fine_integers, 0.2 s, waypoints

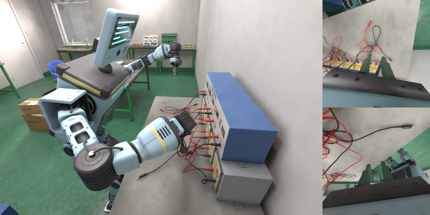R 459 -202 949, -40 39 -83, -70 -72 -1, 28. L 475 423 1069, 5 -34 -94, 38 88 -30, 28. Base. Camera 529 -728 1444, -13 85 -51, 99 14 -3
45918,-20178,94909,-26024,10500,7940,2831,47465,42335,106942,5616,29366,-4961,2767,0,0,0

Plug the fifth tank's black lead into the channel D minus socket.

43580,-21991,93415,-28156,6356,8471,2831,47481,42322,106968,5616,29362,-4960,2767,22,1,2
